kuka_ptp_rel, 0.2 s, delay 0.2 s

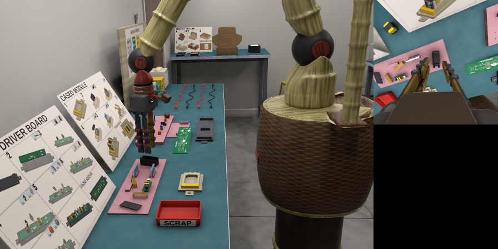R joints -7 21 32 94 1 33 27, 576 70 901, 0 0 -100, -35 -94 0, 38. Torso joints 261. Camera 394 1150 1339, 4 -94 -33, -100 -3 -4

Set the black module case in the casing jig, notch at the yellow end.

PTP_REL {A1 0.03, A2 0.99, A3 0.50, A4 -0.42, A5 0.01, A6 -1.07, A7 -0.04}
